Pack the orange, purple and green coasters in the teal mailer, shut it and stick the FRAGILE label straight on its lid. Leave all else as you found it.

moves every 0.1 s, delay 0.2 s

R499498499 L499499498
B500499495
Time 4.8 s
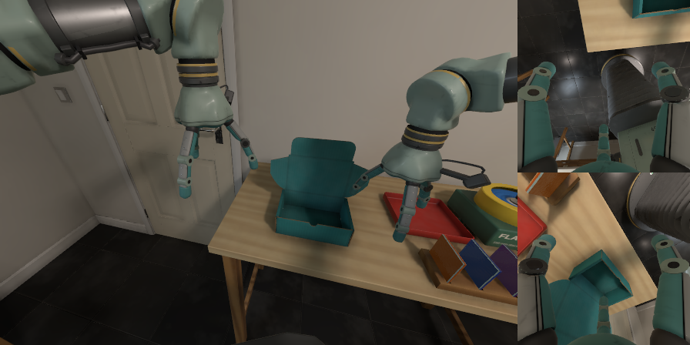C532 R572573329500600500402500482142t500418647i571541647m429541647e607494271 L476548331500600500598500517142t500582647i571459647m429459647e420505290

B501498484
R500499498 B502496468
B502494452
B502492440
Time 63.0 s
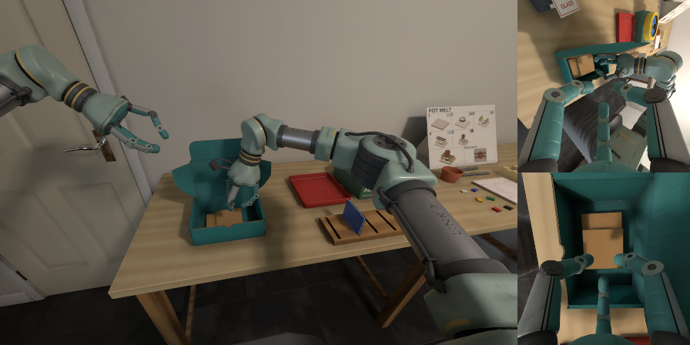C532 R482595364471596494537517591037t500474647i522513647m476514646e559542329 L435550367577561517545429554035t500526647i522488647m478487647e390537290

R545468506479540518500 L524512517501496492500
R548473506475543521500 L518507506501498497500
R547474505471543522500
R546474505467541521500
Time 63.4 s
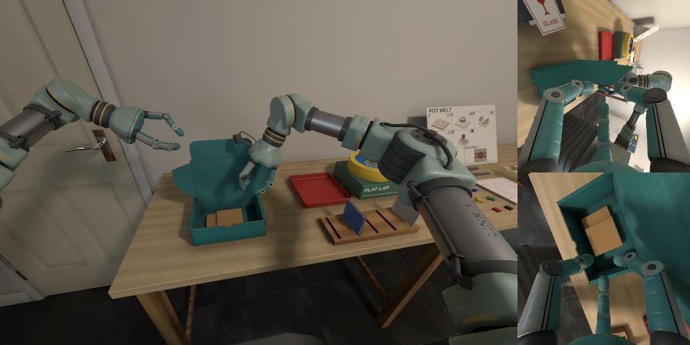C532 R496583367451586490567545559036t500474647i522513647m478513647e577543326 L442554376584550523531423556035t500526647i522487647m478487647e393545294

R545475506464538521500
R543477509463534520500 L500499498
R539480512464531519500
R529487521470525516500
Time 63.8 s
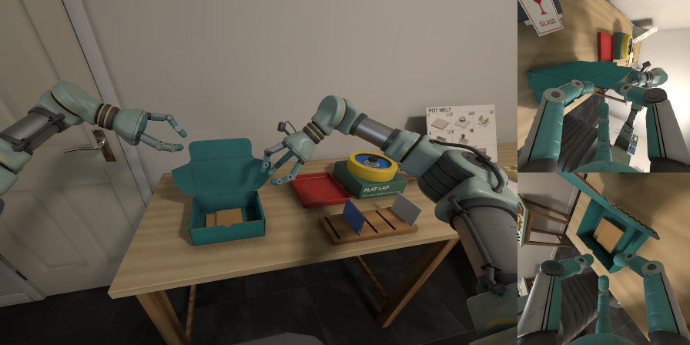C532 R513573370422562488563577491035t500474647i522513647m478513647e595552320 L442554376584550523530423556035t500526647i522487647m478487647e392545294

R518495530477519512500
R504503539487511507500
R493509541494505503500
R484511531
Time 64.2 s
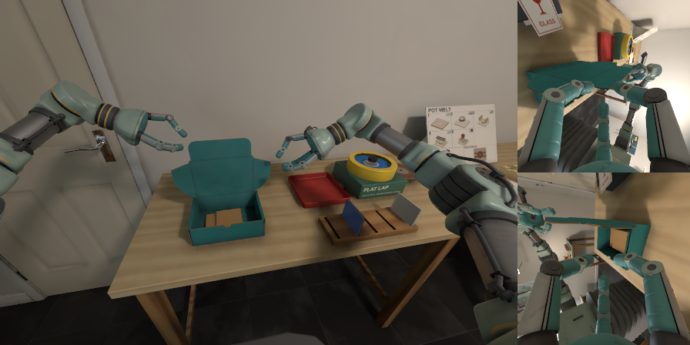C532 R519570380413548491547578459035t500474647i522513647m478513647e595557320 L442554376583550523530423556035t500526647i522487647m478487647e392545294

R482511518
R487507506
hold
hold
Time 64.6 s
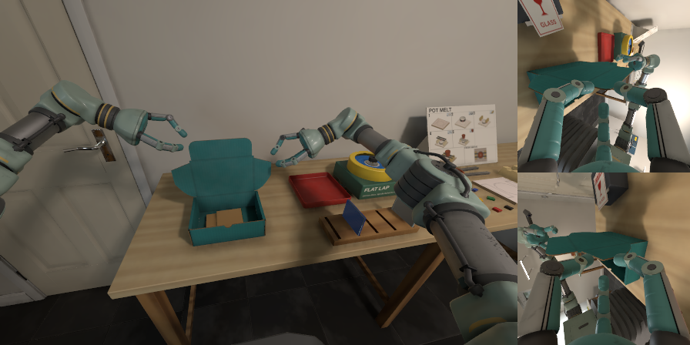C532 R514575389412547491546578458035t500474647i522513647m478513647e583557325 L442554376584550523530423556035t500526647i522487647m478487647e392545294

hold
hold
R499499498
hold
R499498497
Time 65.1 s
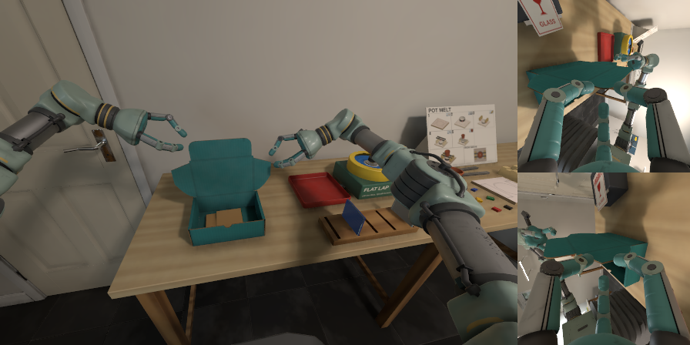C532 R514575389412547491546578458035t500474647i522513647m478513647e582557326 L442554376583550523530423556035t500526647i522487647m478487647e392545294

R498498497 L501499496
hold
hold
L500499498
hold
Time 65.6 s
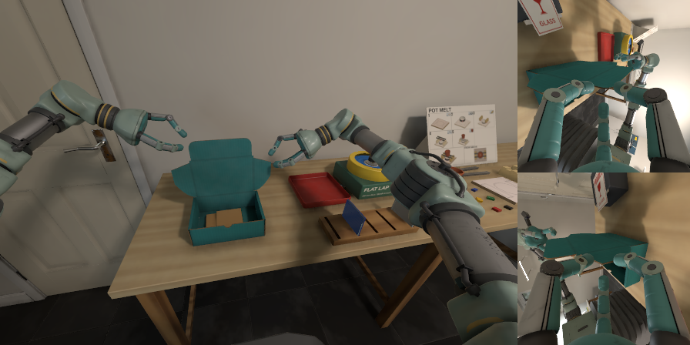C532 R513575389412547491546578458035t500474647i522513647m478513647e582557326 L442554376584550523530423556035t500526647i522487647m478487647e392545294

hold
L509504500t500494500i496502500m504503500
L517509501
L521512503t500494500i496502500m504503500
L520510503t500494500i496502500m505502500
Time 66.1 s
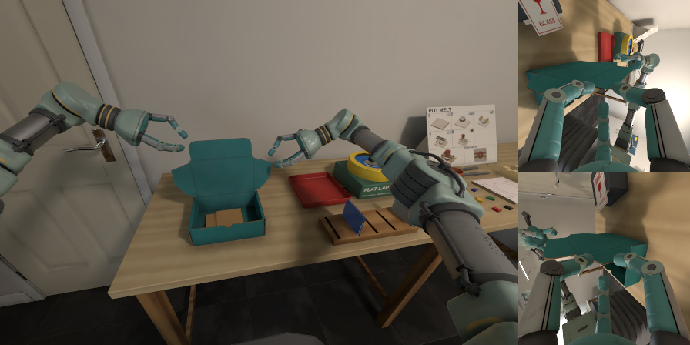C532 R513575389412547491546578458035t500474647i522513647m478513647e582557326 L445556376583550523530423556028t500521647i520489647m481489647e392546294

L515507502t500495500i496502500m505502500
L510504500t500494500i496503500m505502500
L505501499t500494500i496503500m505503500
Lt500494500i496503500m505503500
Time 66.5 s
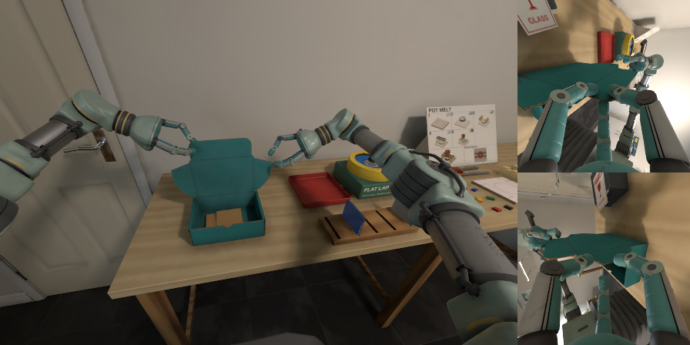C532 R513575389412547491546578458035t500474647i522513647m478513647e582557326 L450559378583550523530423556016t500514647i515491647m486492647e394549296

Lt500494500i495502500m505503500
Lt500494500i495502500m505503500
Lt500500499i495502500m500501499
L500500497502501500500i495503500
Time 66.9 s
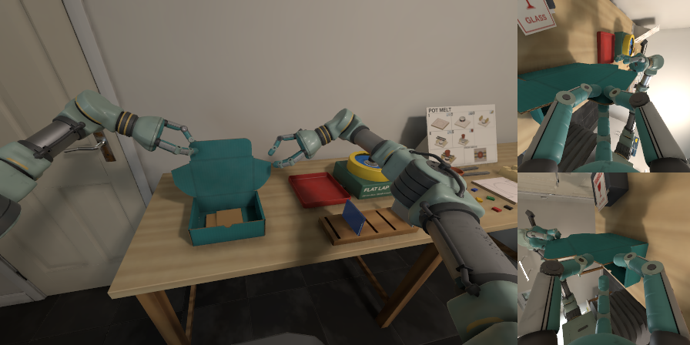C532 R513575389412547491546578458035t500474647i522513647m478513647e582557326 L451559378584550523530423556005t500508648i510494647m490494648e394549296

L501500495507501502500i495503500
L501500492514502503500t500495499i497502498m506503498
L502500488523503506500t500491496i492504494m511506495
L502501486530504507500t500487494i488507491m516508492
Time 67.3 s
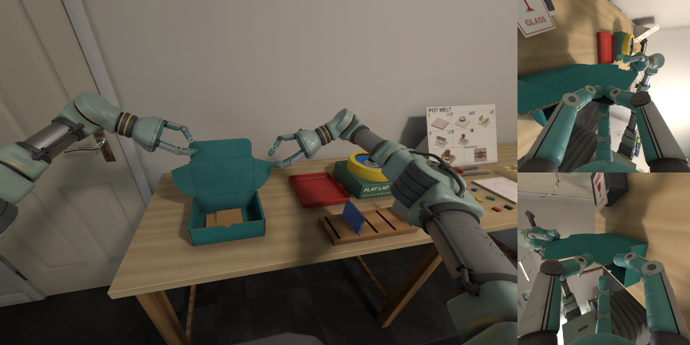C532 R513575389412547491546578458035t500474647i522513647m478513647e582557325 L451560376583549527533418547003t500509647i507497647m490495647e391550294

L502503485534504509500i488507491m516508491
L502505485536504511500
L502508485537504513500
L502510486537504514500
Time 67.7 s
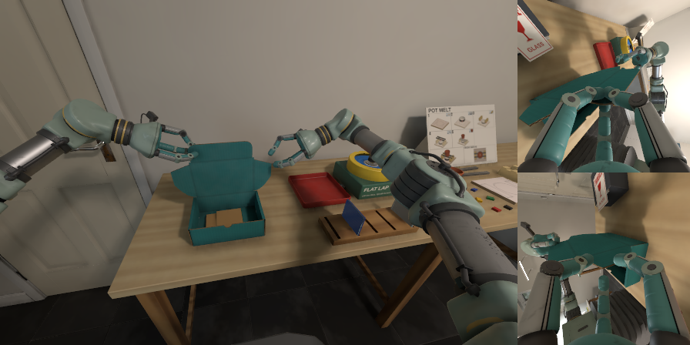C532 R513575389412547491546578458035t500474647i522513647m478513647e582557326 L452560372579544543545411509001t500508647i505497645m489497647e381557287

L502513488536504515500
L502516491536504516500
L502519493535504517500
L501520495534505518500
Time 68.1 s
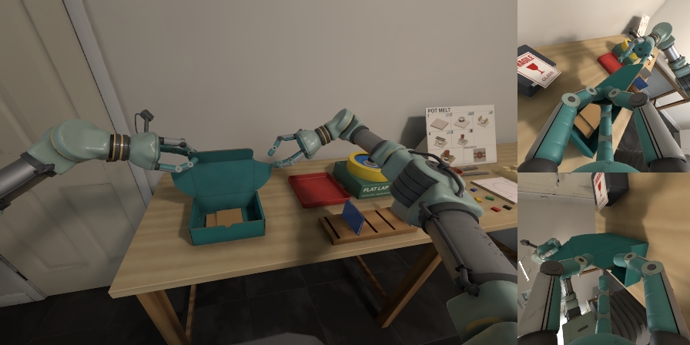C532 R513575389412547491546578458035t500474647i522513647m478513647e582557327 L452563369574535557559426469000t500508647i504498645m489498647e374563279

L501519496532505518500
L500518498530505518500
L500515498524504516500
L500512499518503512500
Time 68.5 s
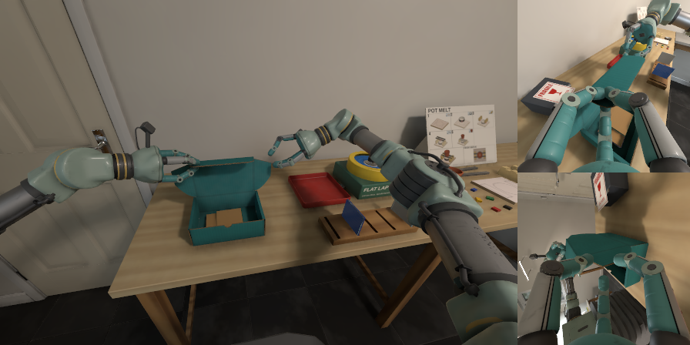C532 R513575389412547491546578458035t500474647i522513647m478513647e582557326 L453567368572527564568453444000t500508647i505498645m489497647e371570274

L499508499510502508500
L499506500
hold
hold
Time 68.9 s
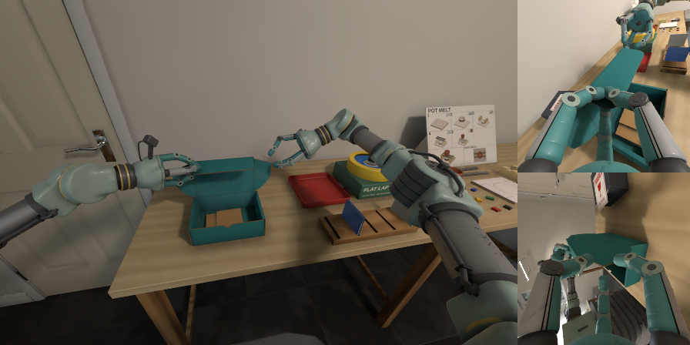C532 R513575389412547491546578458035t500474647i522513647m478513647e582557326 L453569367571523567570472435001t500508647i505498645m489497648e370572273

hold
L499501500493498497500t500491494i491504494m515505491
L498498500487497493500t500501498i501498499m505499496
L497493500479496488500t500512499i512492501m493493498
L496489500473496485500t500516500i516490502m489491499
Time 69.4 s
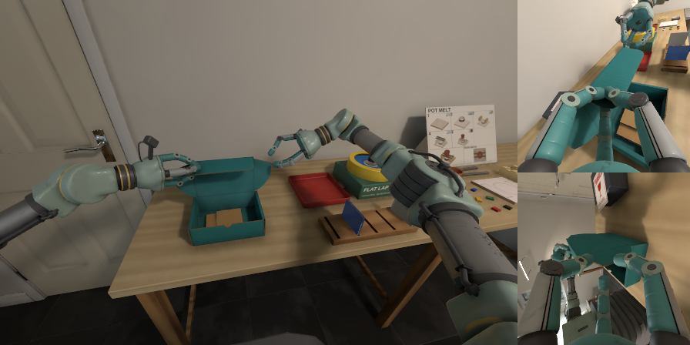C532 R513575389412547491546578458035t500474647i522513647m478513647e582557326 L453569367571524566570466438002t500508646i506498645m489496647e370572273

L495485501469496483500t500516501i515490502m488492501
L494483501467496483500t500512501i508495501m493495501
L489482500467497483500t500508501m498498501
L482483499467497484500t500502500
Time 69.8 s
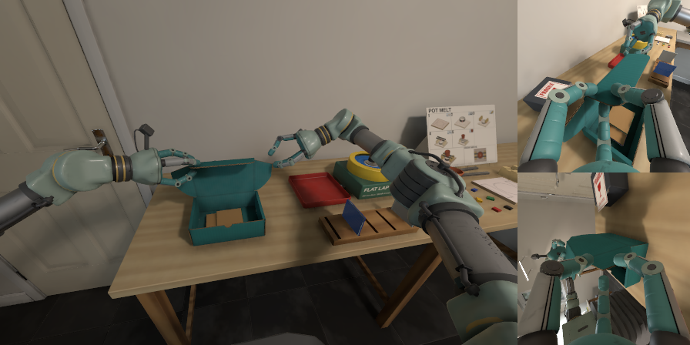C532 R513575389412547491546578458035t500474647i522513647m478513647e582557326 L451565368573533560563434459036t500527646i522488646m478488646e372567275

L470487498469498487500t500497500
L459492497470498489500t500496500
L457498499469498489500t500497500
L462504503467497489500
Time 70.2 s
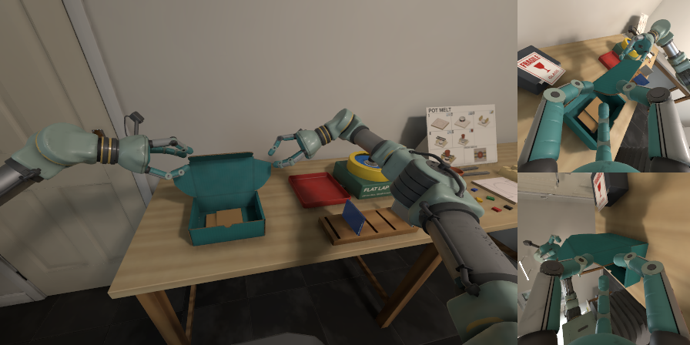C532 R513575389412547491546578458035t500474647i522513647m478513647e582557326 L444561367578540549551415488037t500528647i522487647m478487647e372561277

L470509508465496489500
L476513512465495489500
L482519512467494490500
L487522511472495491500
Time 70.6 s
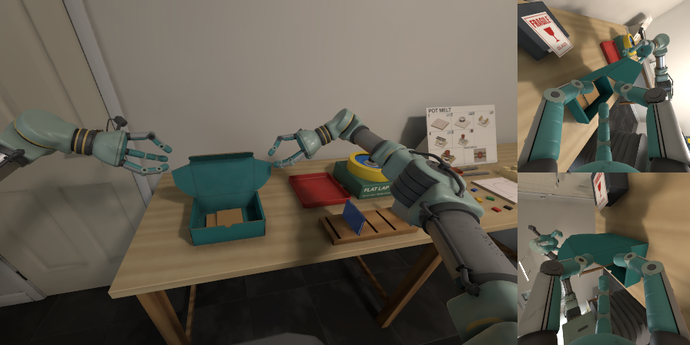C532 R513575389412547491546578458035t500474647i522513647m478513647e582557326 L430564369583546532537412531036t500526647i522487647m478487647e377557282

L494525507481497495500
L500524503490498497500
L503517500
hold
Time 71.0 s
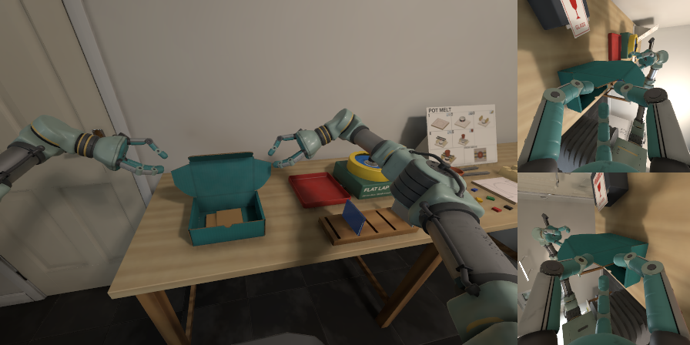C532 R513575389412547491546578458035t500474647i522513647m478513647e582557325 L426573373585547523528421555036t500526647i522487647m478487647e384557289

hold
hold
hold
hold
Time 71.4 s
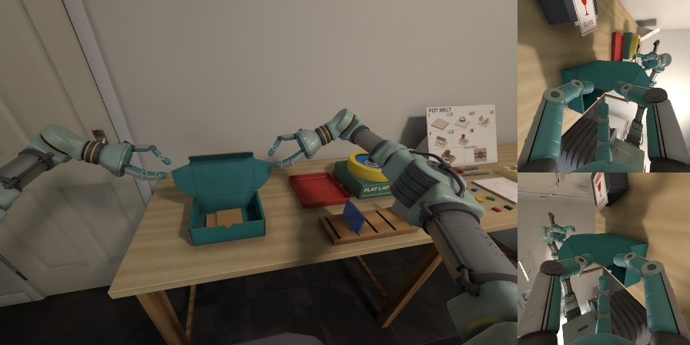C532 R513575389412547491546578458035t500474647i522513647m478513647e582557326 L427575373585547523527422556036t500526647i522487647m478487647e384559289

hold
L502498498
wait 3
R493503495502499501500t500504500i496498500m504497500 L509503498502501501500t500496500i497502500m504503500
R486507493503499501500t500505500i495497500m505497500 L516507499503502501500t500495500i496502500m505503500
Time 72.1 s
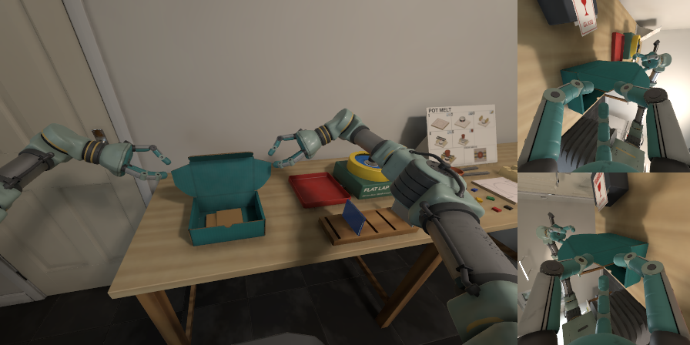C532 R513575389412547491546578458035t500475647i522513647m478513647e582557326 L427575373585547524527422556035t500526647i522487647m478487647e384558289

R482510492503499500500t500505500m505497500 L520509500503502501500t500495500i496502500m505503500
R484509494t500505500i495497500m505497500 L518508501t500495500i496502500m505503500
R488506496t500505500i495497500m505497500 L514506501t500495500i496502500m505503500
R492503497t500505500i495497500m506497500 L509503500t500495500i496503500m505503499
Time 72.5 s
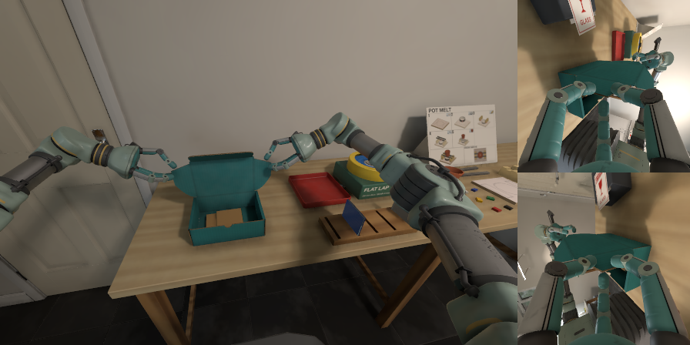C532 R508578387412547492546579461023t500480647i517510647m483509647e583560326 L433578374585547523529420553024t500520647i518489647m483490647e385561289

Rt500505500i495497500m506497500 Lt500495500i496503500m506503499
R498499498t500505500i495497500m506497500 Lt500495500i496503500m505503500
Rt500505500i495497500m506497499 L501499498t500495500i495502500m504502500
Rt500505500i495497499m506497499 Lt500495500i495502500m504503500
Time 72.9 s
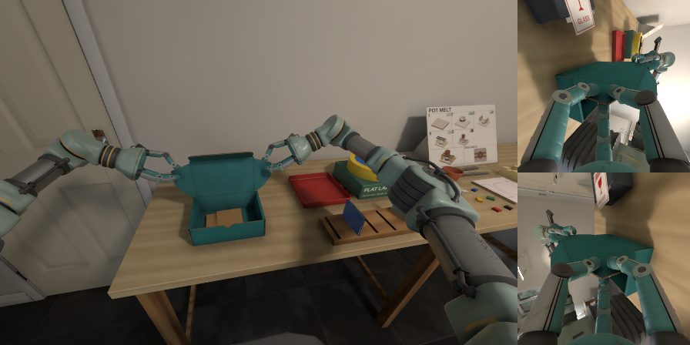C532 R506579387412547492547579461009t500487647i511506647m490506647e582560326 L435579374585547523529420553011t500513647i514493647m490494647e385562290

Rt500505500i499499499m501499499 Lt500494500i495502500m501501500
R500499497t500506499 L501500498500499500500t500494499i495503499
R500500494497505501500t500504498i495498498m506496497 L502500494497494499500t500496498i497502498m505503498
R501500489494511501500t500507496i489495495m513492493 L504500489494488497500t500493496i492505495m512507494e481508482
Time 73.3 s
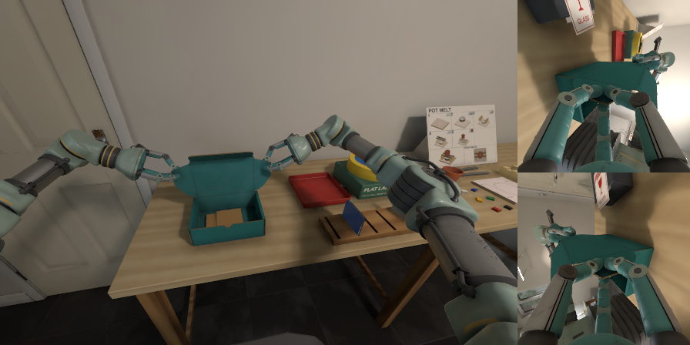C532 R506579387412547492546579461004t500492647i509504647m490506648e582560326 L435579374585547524529420553004t500508648i508495647m490494648e385562290

R500500482490518502500t500511493i484492491m519489489 L506500484491482495500t500489493i487507491m517510489e473511472
R498499478488523502500t500513492i483492489m519489487 L509499480490477493500t500487492i485507490m518510488e470510468
R496499476486526504500i484494490m518489488 L512499480489474492500
R492499477486527505500i483494490 L515499481489473491500i485505491m516511489
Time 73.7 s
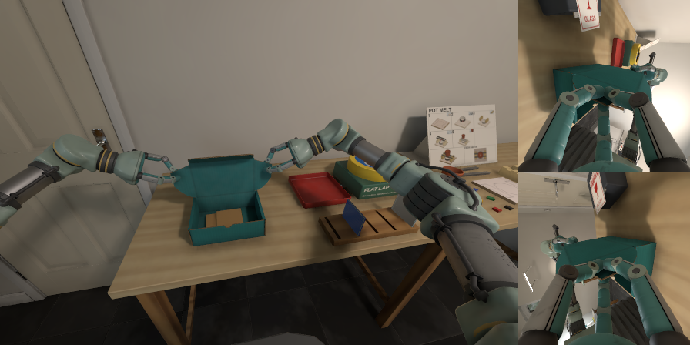C532 R506579382411546507534574442000t500493646i508501646m493506647e594564320 L436580369581545538510426566000t500507646i508498645m493494646e376565280

R489499478487526506500t500511494i483495490m516487489 L518499484490474490500t500490494m515512489
R485499480488525506500i482495490 L521499486491476490500
R484500482489523506500i483494490 L521500489492478490500
R484500485490520507500m517486488 L520500491493480490500t500489494i485505491m516514488
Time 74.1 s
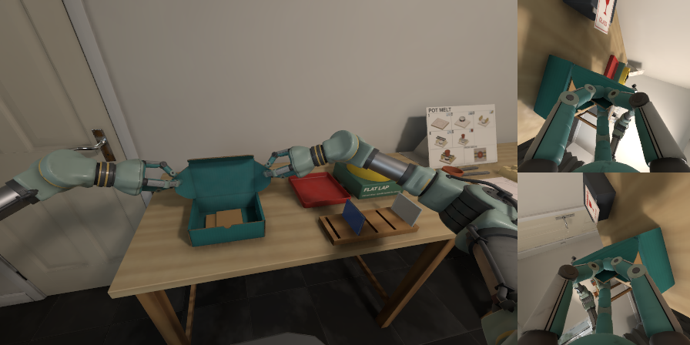C532 R504579377414543526510566426000t500493646i508501646m493506647e606564313 L440580365571543555483434573000t500507645i508499645m492494647e367565270

R484501485490518508500e500495499 L520501492493481489500e500497499
R484505482491516508500m519487487e499507501 L520505489494483489500m519513487e502508501
R486509478492515507500m520486486 L520509486495485490500
R489514476496510505500 L517514481498490494500
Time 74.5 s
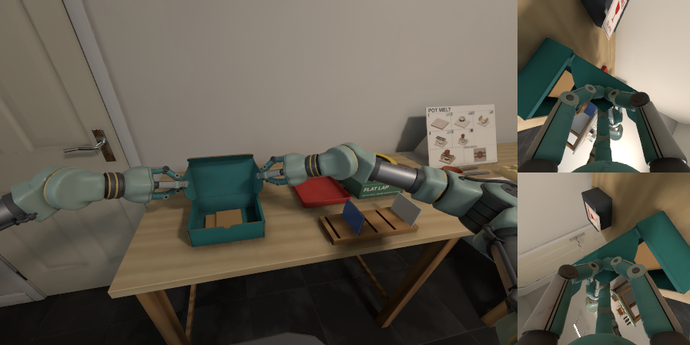C532 R501580373419540543485557419002t500492646i507500645m490508649e609562311 L445580363561540569457444571002t500507645i507498644m489492649e365563267

R493519475499505503500 L514518479501495497500
R496524476502500500500 L512523479503500501500
R498527478504498498500 L510525481504502504500
R498527482506497496500 L508525485504503505500
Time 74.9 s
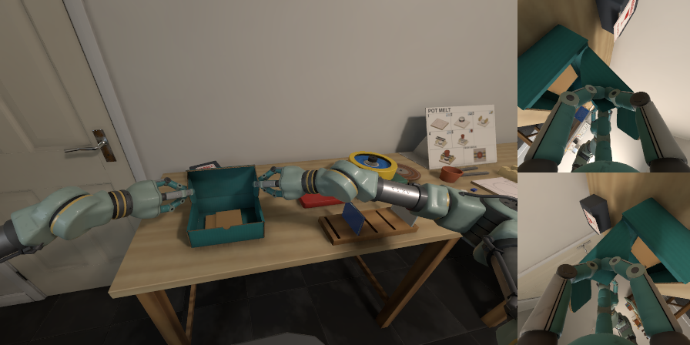C532 R500586365422537551473555421003t500491646i507498645m490507649e611570309 L448587355554536576447445564003t500507645i506499644m488492649e364571264

R498525487507497496500 L507523488505503505500
R497517492 L506516494503503504500
R497510496
L505503500
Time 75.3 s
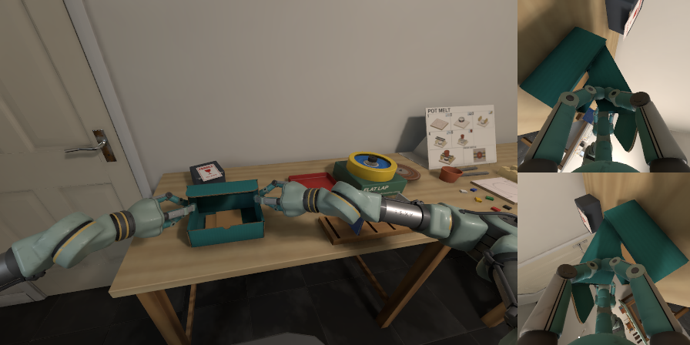C532 R501593361423535553476561425003t500491646i506499645m488507650e613576307 L448593351553535577450439562003t500507645i506498644m488492649e364577260

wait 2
R496503499 L504501499t500490495i488506493
L504501496t500500498i498500497m511508491e500495502
L504501494t500520502i517489503m491496497
L504500493t500531502i528482503m479488497
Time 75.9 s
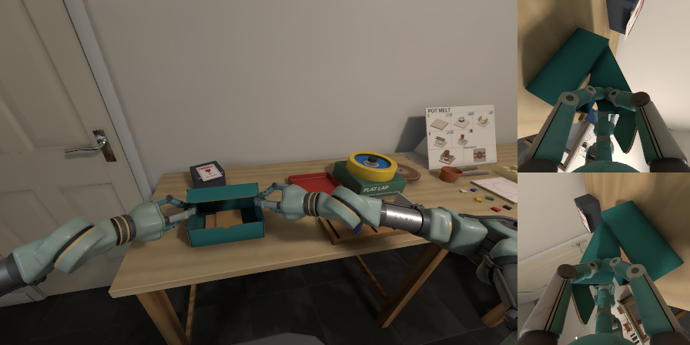C532 R501593361423535553476562425003t500491646i506499645m488507650e613577306 L448594351553535577451439562004t500508645i506498644m487492649e364577260

Rt500514493 L502499491t500530503i527483503m475485498
L499498488t500525499i521487500m481489499
L494497482t500510499i512493500m492495500
L489495477500501501500t500502500i511492501
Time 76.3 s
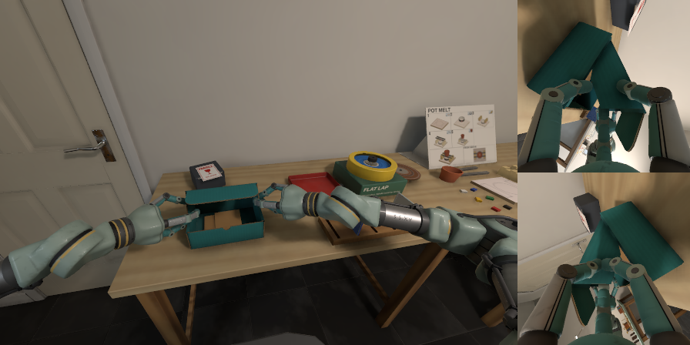C532 R500593360422535553476561425003t500491646i506499645m488507650e612577306 L449594347554535576452439563062t500541647i530484646m465480646e363576258

L481489475501503505500
L475483477502507511500i501499500
L477479483503512520500i498501500
L483479490503517526500
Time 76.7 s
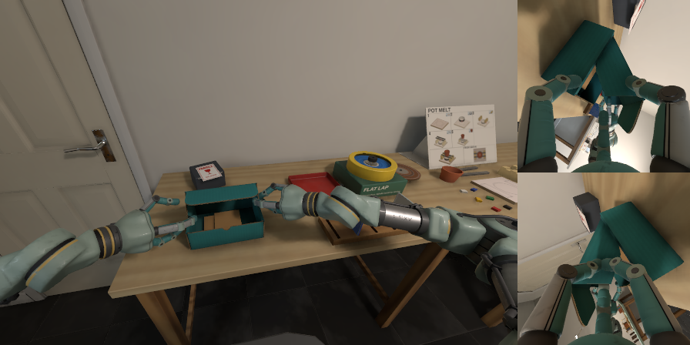C532 R500593360422535553477561425003t500491646i506499645m489507650e612576306 L444591339555538574458436564073t500543647i540477647m463478647e358571249

L489479495503519530500i498501500
L493479497503520531500e505462513
L496478498500519532500
L500476500496516532500
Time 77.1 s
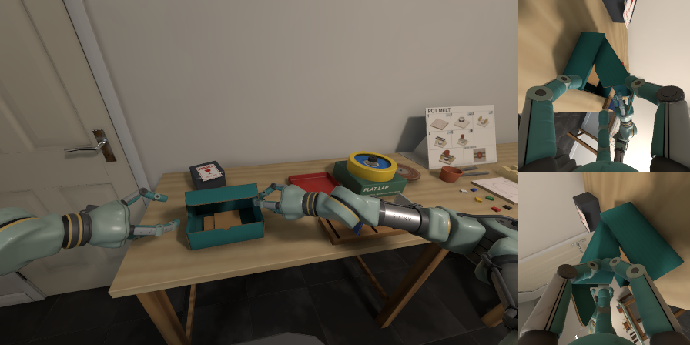C532 R500593361422535552477561425003t500491646i506499645m489507650e612577307 L439585336554554565495425566071t500543647i538478647m463478647e357557248

L508475503487507529500
L517475507480496525500
L523476510476486519500
L526479511474479514500e557443554
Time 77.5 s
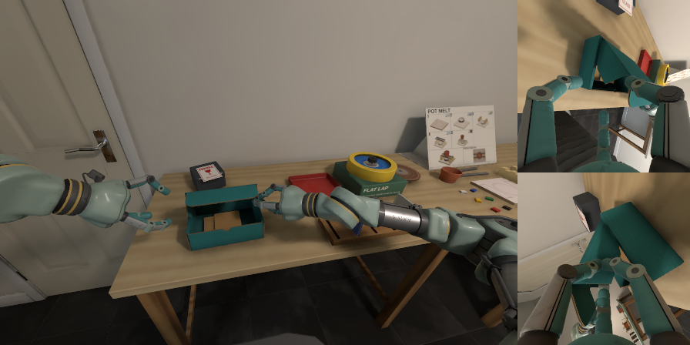C532 R500594361422535552477561425003t500491646i506499645m489507650e612577306 L439579337541575553527435571071t500543647i538478647m463478647e365541262

L527482511474475510500
L527483511474474508500
L529485513475474507500
L533487514476475507500
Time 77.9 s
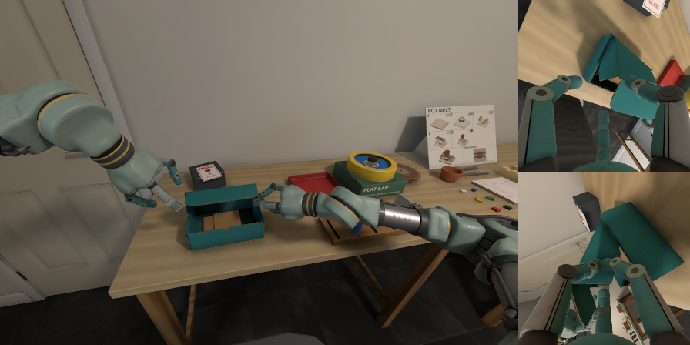C532 R500593360422535552477561424003t500491646i506499645m488507650e612576306 L447572340516593532515466593071t500543647i538478647m463478647e386521280

L543493516479478506500
L551499516483483505500
L553510515490490503500
L546520512
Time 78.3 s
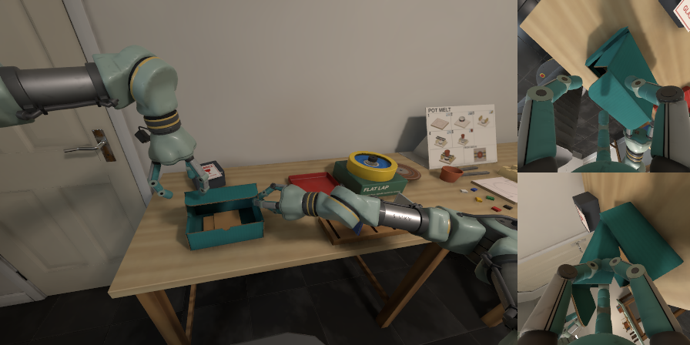C532 R500593360422535552477561424003t500491646i506499645m488507650e612576306 L462568346501600504486496599071t500543647i538478647m463478647e412514293

L530526507
L514525503
L503517500
hold
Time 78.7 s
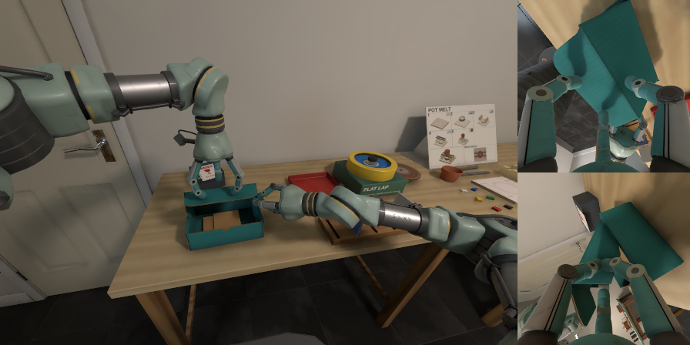C532 R500593360422535552477561424003t500491646i506500645m488507650e612576306 L475576349500600500482500598071t500543647i538478646m463478646e424519300

hold
Ri485495491 Li499500500
hold
Rt500513493i486495491m522487485
